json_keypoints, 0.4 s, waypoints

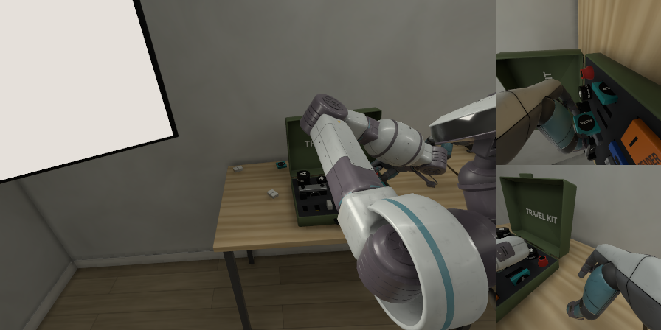R 656 -331 926, -5 44 -90, 99 13 1, 40, tips 22 16 153, 21 99 155, 9 54 93. L 655 -57 916, 15 86 -49, -98 18 0, 30, tips 22 -22 153, 22 -88 155, 8 -55 79. Base. Camera -223 477 1601, 86 -6 -51, -15 -98 -14
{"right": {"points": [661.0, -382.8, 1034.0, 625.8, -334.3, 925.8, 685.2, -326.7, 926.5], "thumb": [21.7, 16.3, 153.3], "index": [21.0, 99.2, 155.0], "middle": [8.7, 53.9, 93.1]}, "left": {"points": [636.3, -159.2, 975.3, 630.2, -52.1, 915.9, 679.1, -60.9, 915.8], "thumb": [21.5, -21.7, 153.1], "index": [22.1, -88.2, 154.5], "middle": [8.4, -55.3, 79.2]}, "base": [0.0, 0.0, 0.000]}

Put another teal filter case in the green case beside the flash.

{"right": {"points": [661.3, -382.9, 1033.4, 626.3, -334.0, 925.3, 685.6, -326.5, 926.0], "thumb": [21.7, 16.1, 153.3], "index": [21.5, 99.8, 155.0], "middle": [8.7, 54.0, 92.4]}, "left": {"points": [636.2, -158.4, 966.7, 637.9, -53.1, 906.7, 671.9, -59.3, 906.7], "thumb": [22.8, -41.5, 149.9], "index": [24.5, -70.6, 150.7], "middle": [8.4, -55.3, 79.1]}, "base": [-0.1, -0.6, 0.000]}
